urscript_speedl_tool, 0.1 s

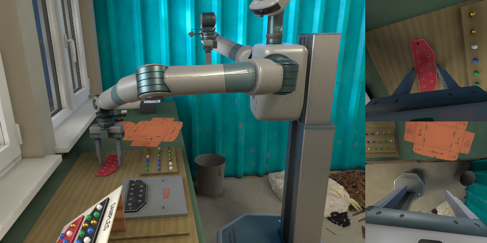R 127 201 1497, 0 100 0, 10 0 99, 128. L -314 512 1103, 0 100 0, 100 0 -4, 68. Base. Camera 537, -1 29 96, 100 3 0

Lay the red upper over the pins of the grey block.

speedl(in_tool([0.000, 0.000, 0.000, 0.00, 0.00, 0.00]), a=5) # right
rq_move(0) # right
speedl(in_tool([-0.003, 0.004, -0.014, 0.00, 0.00, 0.00]), a=5) # left
rq_move(132) # left
set_base([0.000, 0.000, 0.00])
